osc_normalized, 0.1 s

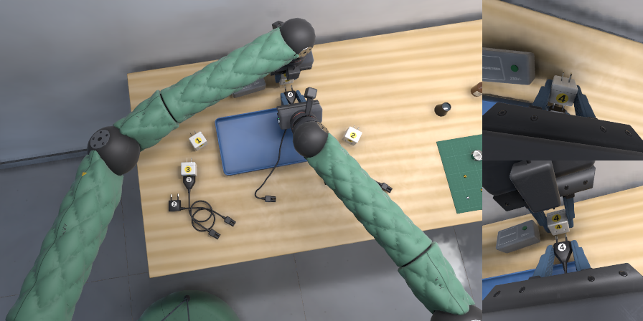R 964 52 48, 64 46 -62, 59 -81 0, 33. L 1016 90 45, 0 0 -100, 59 -81 0, 39. Camera 544 4 1042, 19 9 -98, 44 -90 0

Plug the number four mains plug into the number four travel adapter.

[0.006, 0.001, -0.002, 0.001, 0.000, 0.014, 0.64, 0.000, 0.000, 0.000, 0.000, 0.000, 0.000, 0.54]
